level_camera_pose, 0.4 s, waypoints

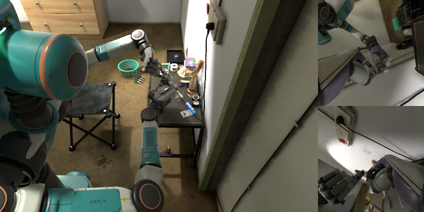R 22 597 737, -24 -6 97, 97 7 24, 2, tips 14 41 119, 24 61 122, 5 54 120, -8 28 64, -17 31 56. L 22 566 749, 85 34 -40, 42 4 91, 0, tips 19 -42 120, 15 -70 123, 7 -33 70, -8 -29 64, -17 -31 56. Camera 1223, 0 72 70, 100 0 0
R506649434476494597597507524002t500500500i500500500m500500500r500500500l500500500 L506641437585534460542504591000t500500500i500500500m500500500r500500500l500500500

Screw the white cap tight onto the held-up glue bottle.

R506649434477494597597507524000t506523489i497483494m500491496r500500499l500500501 L505642437585534460542503591000t497478488i506532489r500500498l501500501
